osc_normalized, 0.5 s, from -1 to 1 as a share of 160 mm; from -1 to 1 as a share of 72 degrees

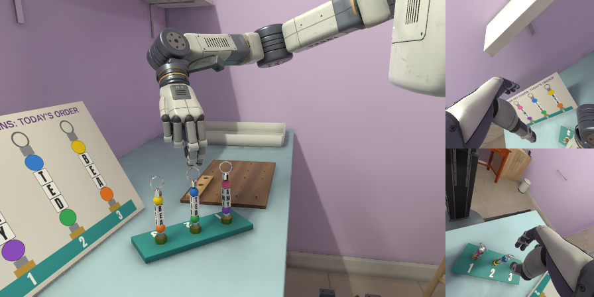R 477 -50 179, 0 -1 -100, -52 86 -1, 33, tips 15 22 124, 23 70 126, 6 71 125, -10 40 66, -22 39 59. L 625 -19 495, 0 0 -100, -100 0 0, 96, tips 15 12 123, 21 -106 124, 4 -106 125, -13 -107 122, -28 -104 102. Camera 281 565 364, 21 -94 -26, -98 -21 -2

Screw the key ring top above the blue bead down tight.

[-0.013, -0.004, -0.182, 0.007, -0.002, 0.007, 0.66, 0.000, 0.054, 0.000, 0.000, -0.043, -0.006, 0.000, -0.044, -0.004, 0.000, 0.000, 0.000, 0.000, 0.000, 0.000, 0.000, -0.001, 0.000, 0.000, 0.000, 0.000, -1.00, 0.000, 0.000, 0.000, 0.000, 0.000, 0.000, 0.000, 0.000, 0.000, 0.000, 0.000, 0.000, 0.000, 0.000, 0.000]
